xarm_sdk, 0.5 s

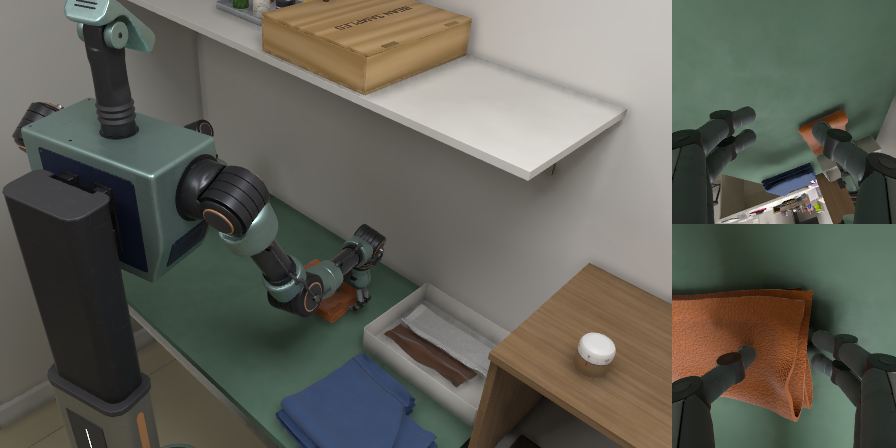R 535 -249 35, 7 25 -97, -27 -93 -26, 50, tips 0 -34 146, 12 33 147, -12 33 147. L 585 187 152, -11 -50 -86, 73 -62 27, 51, tips 0 34 145, 12 -33 147, -12 -34 147. Base. Camera -685 -837 1243, 72 38 -58, 49 -87 4
right.set_servo_cartesian([534.9, -248.8, 35.3, -165.1, -0.1, -16.0])
right.set_gripper_position(339)
right.move_thumb(0.0, -34.4, 145.7)
right.move_index(11.5, 33.1, 146.8)
right.move_middle(-11.5, 32.9, 146.6)
left.set_servo_cartesian([584.6, 186.9, 151.7, 162.3, 25.7, 41.7])
left.set_gripper_position(342)
left.move_thumb(0.0, 34.3, 145.1)
left.move_index(11.5, -33.4, 146.6)
left.move_middle(-11.5, -33.5, 146.7)
base.move(0.0, 0.0, 0.0)

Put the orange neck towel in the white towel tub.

right.set_servo_cartesian([534.5, -249.2, 24.6, -167.0, -0.2, -15.9])
right.set_gripper_position(343)
right.move_thumb(0.0, -35.2, 145.5)
right.move_index(11.5, 33.3, 146.9)
right.move_middle(-11.5, 33.3, 146.6)
left.set_servo_cartesian([584.5, 187.0, 151.7, 162.2, 25.7, 41.7])
left.set_gripper_position(344)
left.move_thumb(0.0, 34.4, 145.1)
left.move_index(11.5, -33.3, 146.6)
left.move_middle(-11.5, -33.6, 146.7)
base.move(0.0, 0.1, 0.0)
